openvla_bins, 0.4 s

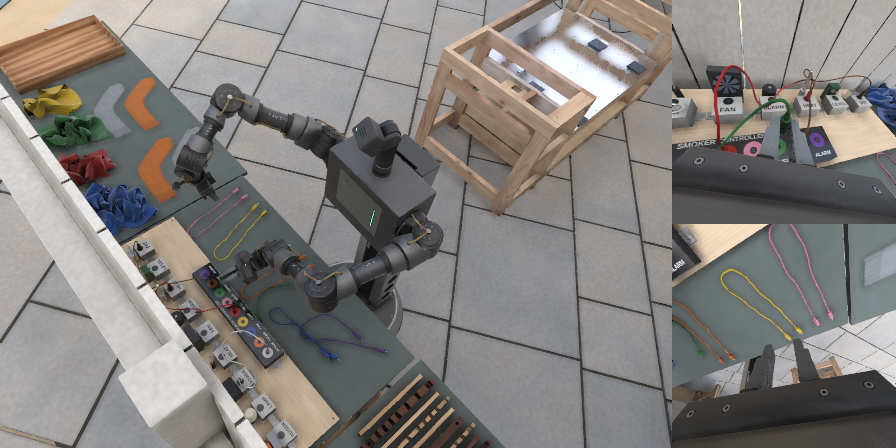R -466 -112 1839, 20 40 89, -49 -75 45, 27. L -405 199 1740, -87 47 14, -35 -80 48, 13. Base. Camera 1745, 9 -56 -83

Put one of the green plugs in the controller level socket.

128 128 128 128 128 128 63 117 148 157 127 123 120 0 128 128 128
